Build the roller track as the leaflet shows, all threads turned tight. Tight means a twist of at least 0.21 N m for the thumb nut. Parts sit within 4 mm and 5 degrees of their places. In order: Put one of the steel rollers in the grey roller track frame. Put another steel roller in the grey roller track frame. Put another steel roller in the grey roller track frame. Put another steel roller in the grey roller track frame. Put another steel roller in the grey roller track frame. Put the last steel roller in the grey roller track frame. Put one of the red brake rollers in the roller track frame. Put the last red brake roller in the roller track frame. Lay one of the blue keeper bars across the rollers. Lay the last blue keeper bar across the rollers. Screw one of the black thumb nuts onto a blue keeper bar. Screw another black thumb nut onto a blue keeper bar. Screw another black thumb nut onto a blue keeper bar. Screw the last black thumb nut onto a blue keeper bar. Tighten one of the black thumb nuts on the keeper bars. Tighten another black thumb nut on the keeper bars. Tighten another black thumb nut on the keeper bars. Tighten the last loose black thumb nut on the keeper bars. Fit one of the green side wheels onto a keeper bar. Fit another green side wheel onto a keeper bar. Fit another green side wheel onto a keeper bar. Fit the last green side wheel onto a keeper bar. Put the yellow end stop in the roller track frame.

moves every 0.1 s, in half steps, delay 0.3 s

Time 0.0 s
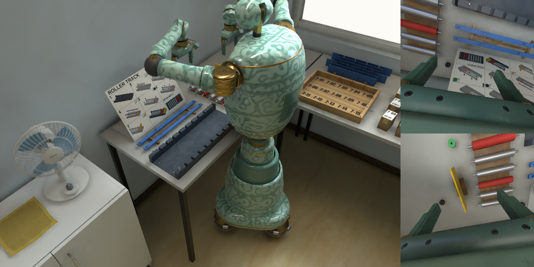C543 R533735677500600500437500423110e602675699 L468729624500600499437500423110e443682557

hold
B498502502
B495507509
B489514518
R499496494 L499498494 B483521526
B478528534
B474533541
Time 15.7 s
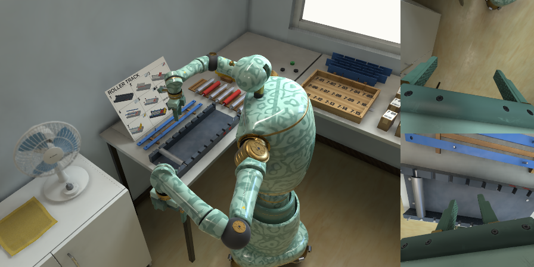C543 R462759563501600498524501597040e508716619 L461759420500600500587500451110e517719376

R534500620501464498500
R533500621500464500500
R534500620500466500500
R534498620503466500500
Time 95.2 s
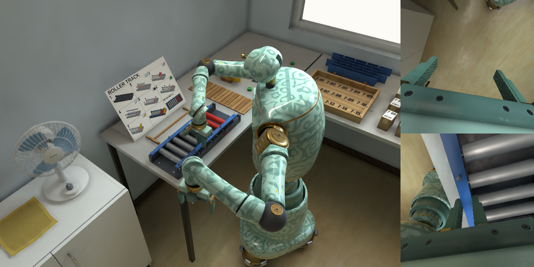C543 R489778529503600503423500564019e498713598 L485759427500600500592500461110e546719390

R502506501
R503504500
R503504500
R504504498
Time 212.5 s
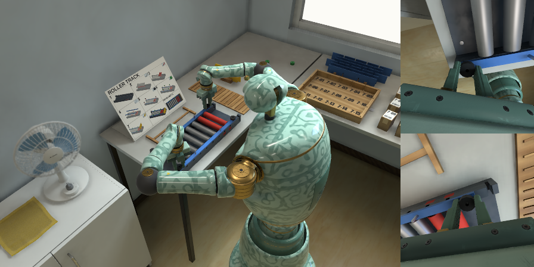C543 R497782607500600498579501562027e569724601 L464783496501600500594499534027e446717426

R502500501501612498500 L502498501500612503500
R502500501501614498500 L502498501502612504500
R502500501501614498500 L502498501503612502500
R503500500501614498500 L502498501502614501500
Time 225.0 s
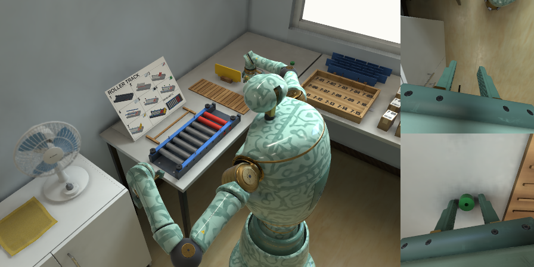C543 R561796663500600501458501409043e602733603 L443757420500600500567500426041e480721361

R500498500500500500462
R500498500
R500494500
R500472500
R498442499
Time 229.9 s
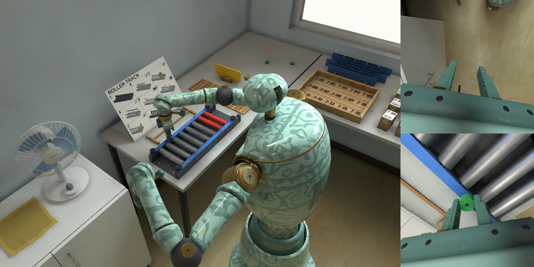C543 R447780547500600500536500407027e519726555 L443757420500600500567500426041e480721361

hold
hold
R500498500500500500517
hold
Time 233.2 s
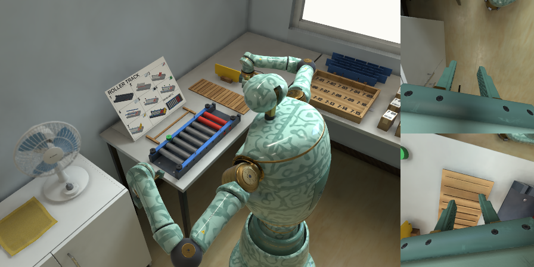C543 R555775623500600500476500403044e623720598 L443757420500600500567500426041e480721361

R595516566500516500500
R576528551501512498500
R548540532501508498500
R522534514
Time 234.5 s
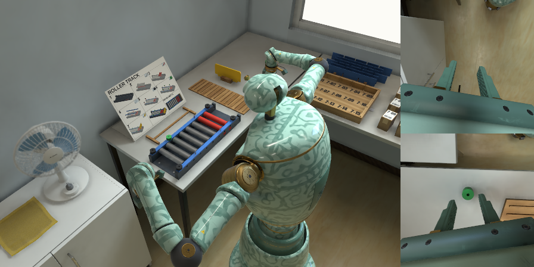C543 R588784647500600500459500409044e634716592 L443757420500600500567500426041e480721361

R503532500
R500524500
R498514499
hold
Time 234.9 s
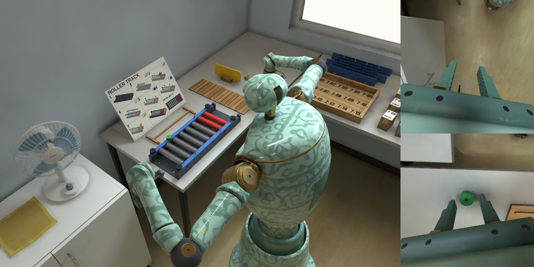C543 R587793647500600500458500409044e632718593 L443757420500600500567500426041e480721361

hold
hold
R502498501500500500460
R500498500500500500460
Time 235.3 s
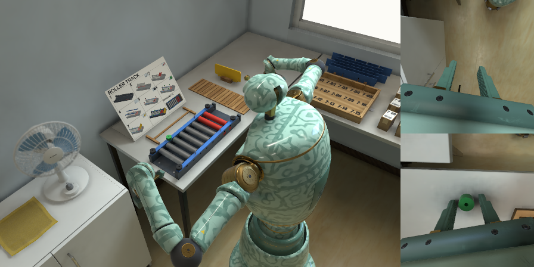C543 R587796647500600500458500409044e631718594 L443757420500600500567500426041e480721361

R501500498500500500474
R501500498
R500484500
R500456500
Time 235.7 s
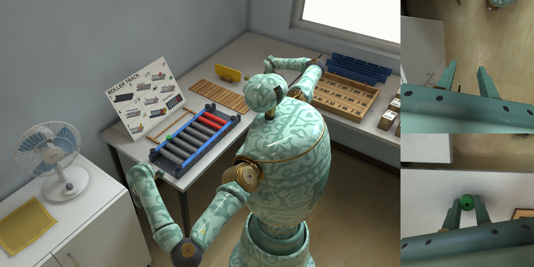C543 R587796647500600500458500409026e631718594 L443757420500600500567500426041e480721361

R496426495500498500500
R487402485500494500500
R468408463500488500500e516494492
R445438434498478499500
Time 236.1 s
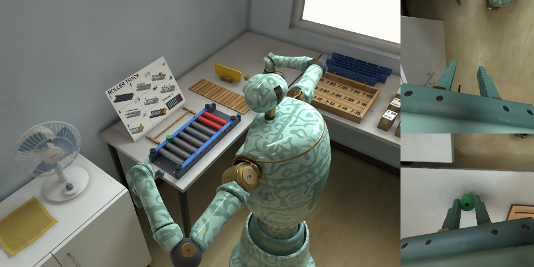C543 R587790647500600500459500409026e632717593 L443757420500600500567500426041e480721361

R428468414498470499500
R421488403498466499500
R419498399499466502500
R419500399499466502500
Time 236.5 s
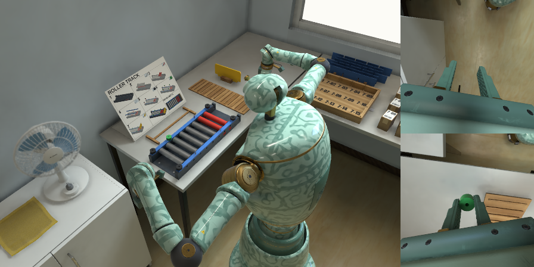C543 R579774637500600501470501405026e635715591 L443757420500600500567500426041e480721361

R417500398497466500500
R417500398497466500500
R419500399497466500500
R419500399499466502500
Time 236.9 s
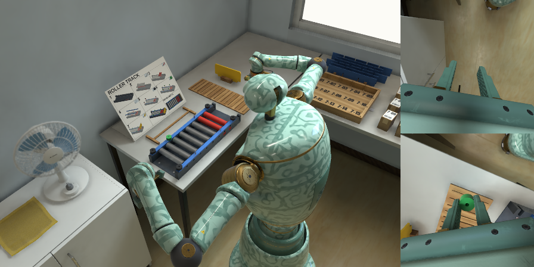C543 R562773616500600501494501400026e632717593 L443757420500600500567500426041e480721361

R419500399499466502500e411524530
R419498399499466502500
R417498401497466500500
R419500399497466500500
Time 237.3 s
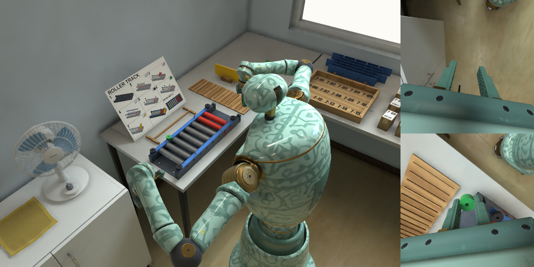C543 R545773595500600501519501402026e619722600 L443757420500600500567500426041e480721361

R420498400499466502500
R420498400499466502500
R422498402499466502500
R419498402499466502500
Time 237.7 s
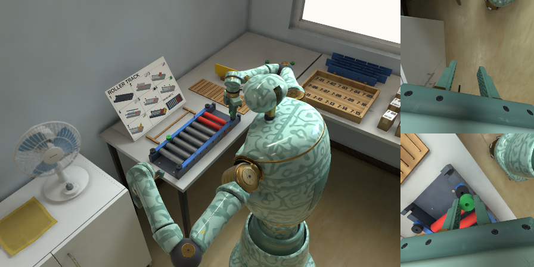C543 R528773574501600501543500410026e596727604 L443757420500600500567500426041e480721361

R420498400500468500500
R420498400500468500500
R421498403499466502500
R421498403499466502500
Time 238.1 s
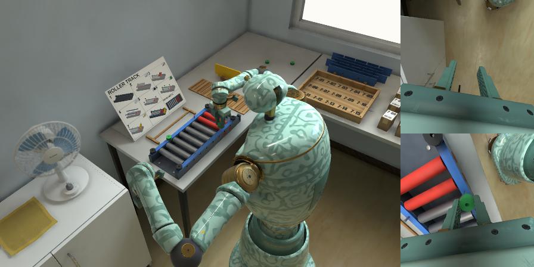C543 R513772556500600501561500421026e568730601 L443757420500600500567500426041e480721361

R422498404499468502500
R424500406499468502500
R432500417499472502500
R446498436498478503500
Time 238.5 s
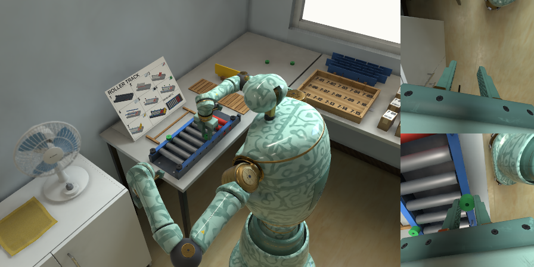C543 R494772533501600501581500441026e543728588 L443757420500600500567500426041e480721361

R465498457498484503500
R483500482
hold
hold
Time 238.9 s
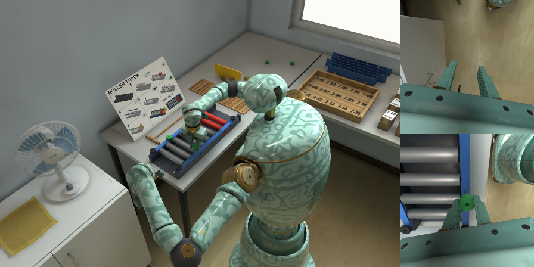C543 R481772516500600501590500457026e528726572 L443757420500600500567500426041e480721361

hold
hold
R509512515
R515524527
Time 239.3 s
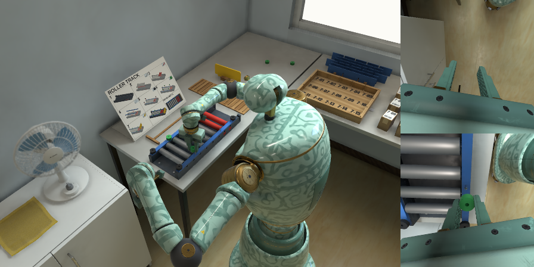C543 R479772515500600500591500459026e526726570 L443757420500600500567500426041e480721361

R511526521
R504520508
R501516498
R501516498
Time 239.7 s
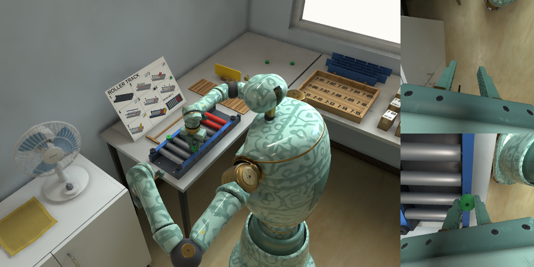C543 R481775519500600500591500459026e528728572 L443757420500600500567500426041e480721361

R501516498
R500516500
R500514500
R502510501
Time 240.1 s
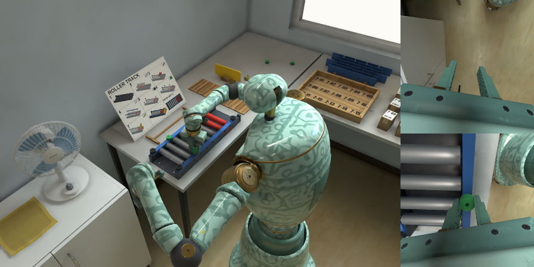C543 R481779519500600500591500459026e529730573 L443757420500600500567500426041e480721361

hold
hold
R501500498
hold
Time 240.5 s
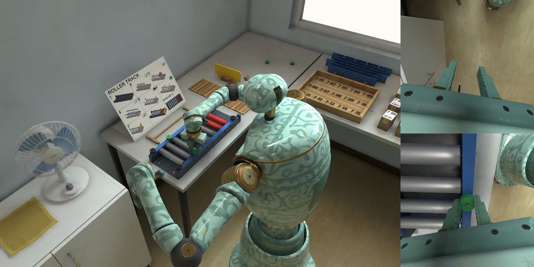C543 R481782519500600500591500459026e529732573 L443757420500600500567500426041e480721361

R500500500500500500519
hold
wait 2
R503494500
R503470500
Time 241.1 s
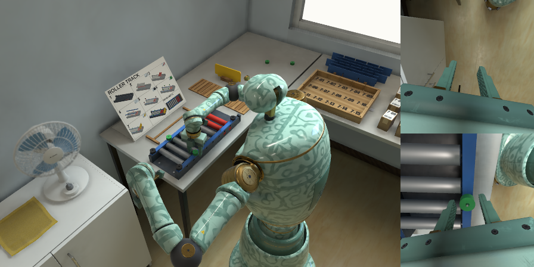C543 R481782519500600500591500459045e529733573 L443757420500600500567500426041e480721361

R505444506
R526440532
R548452562500498500500
R567476587
R575494599501496498500
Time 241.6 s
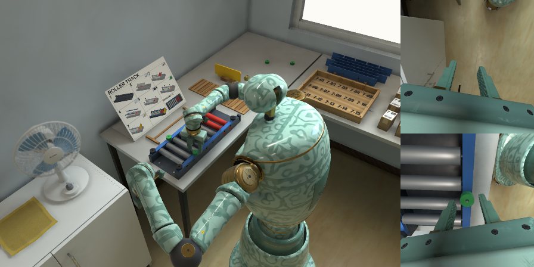C543 R482776519500600500591500459045e529729574 L443757420500600500567500426041e480721361

R579504601
R579504601501498498500
R580504602500498497500
R582506604500496497500
